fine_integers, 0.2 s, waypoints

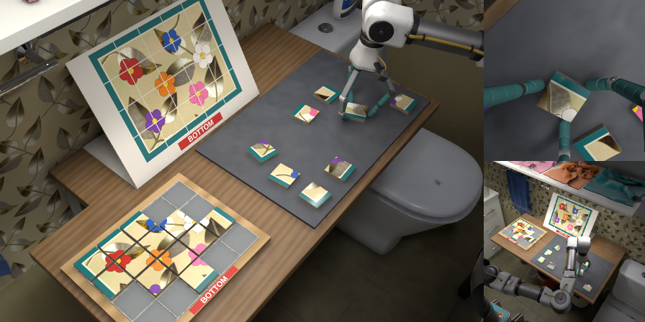R 475 -549 20, 1 0 -100, 97 26 1, 60, tips 0 -36 200, 32 18 200, -32 19 200. Base. Camera 204 388 859, 36 -56 -74, -84 -55 1
47483,-54889,2032,19136,24867,78,6007,0,-3567,19952,3153,1824,19982,-3225,1859,20012,0,0,0

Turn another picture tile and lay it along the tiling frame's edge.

47502,-54930,1942,19137,24873,84,4209,0,-3109,19954,3024,1795,19984,-3140,1780,20012,-4,-2,-2
